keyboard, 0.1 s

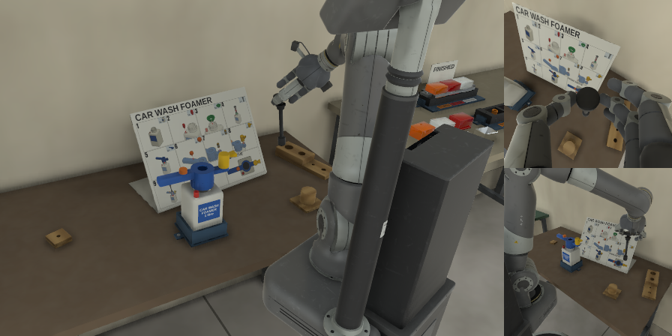R 131 598 1427, -59 74 33, 46 -3 89, 37, tips 0 -31 176, 30 42 178, 0 29 179, -30 43 178. Base. Camera 911, 3 52 86, 100 -6 0

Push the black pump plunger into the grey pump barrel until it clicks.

> a13 r11 s18 k1 q4 l1 x15
